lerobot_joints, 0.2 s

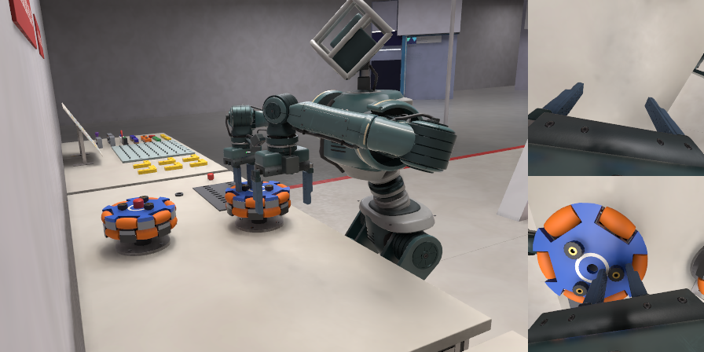R joints 89 16 -80 101 91 -99 145, 401 -2 122, 0 0 -100, 87 50 0, 34. L joints 115 77 -98 119 -77 101 -31, 361 339 173, 0 -1 -100, -96 -27 0, 110. Torso joints 353. Base. Camera 566 1235 480, -17 -95 -26, -98 19 -4
{"right_j1.pos": 89.0, "right_j2.pos": 15.9, "right_j3.pos": -80.4, "right_j4.pos": 100.7, "right_j5.pos": 90.7, "right_j6.pos": -99.3, "right_j7.pos": 145.0, "right_grip.pos": 31, "left_j1.pos": 114.5, "left_j2.pos": 76.7, "left_j3.pos": -97.8, "left_j4.pos": 118.8, "left_j5.pos": -77.0, "left_j6.pos": 101.1, "left_j7.pos": -31.5, "left_grip.pos": 100, "t1.pos": 353.2, "forward.pos": 0.0, "left.pos": 0.0, "turn_left.pos": 0.0}

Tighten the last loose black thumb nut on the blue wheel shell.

{"right_j1.pos": 88.5, "right_j2.pos": 15.6, "right_j3.pos": -80.0, "right_j4.pos": 100.6, "right_j5.pos": 90.2, "right_j6.pos": -99.7, "right_j7.pos": 119.5, "right_grip.pos": 31, "left_j1.pos": 114.5, "left_j2.pos": 76.7, "left_j3.pos": -97.8, "left_j4.pos": 118.8, "left_j5.pos": -77.0, "left_j6.pos": 101.1, "left_j7.pos": -31.5, "left_grip.pos": 100, "t1.pos": 353.2, "forward.pos": 0.0, "left.pos": 0.0, "turn_left.pos": 0.0}
